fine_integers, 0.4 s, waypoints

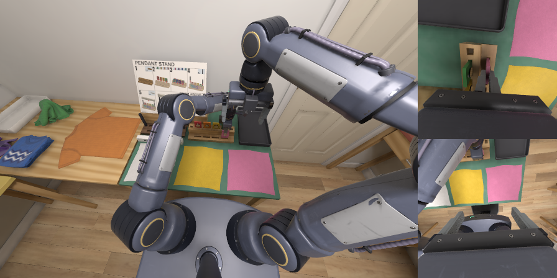R 370 -76 421, 0 0 -100, 0 -100 0, 110. L 574 -48 99, 0 0 -100, -100 0 0, 7. Base. Head 5 55. Camera 45 6 759, 57 5 -82, 9 -100 0
37010,-7556,42122,-31412,2,27,11000,57403,-4814,9929,22209,-22145,14,694,0,0,0,886,9591

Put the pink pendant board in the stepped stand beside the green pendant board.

37014,-7514,42121,-31417,5,11,11000,57338,-4644,9852,22202,-22142,22,461,50,-1,0,891,9579
